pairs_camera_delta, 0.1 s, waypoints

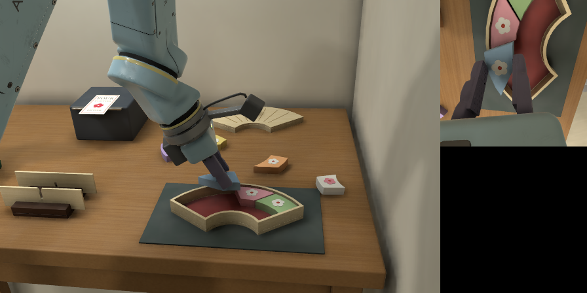R 4 45 643, 49 75 45, 9 47 -88, 31. Camera 403, -5 -88 -47

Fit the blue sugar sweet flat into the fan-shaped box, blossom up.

position x=-4 y=+5 z=+3 rotation rx=-0.2 ry=-0.6 rz=-0.3 grip=-3
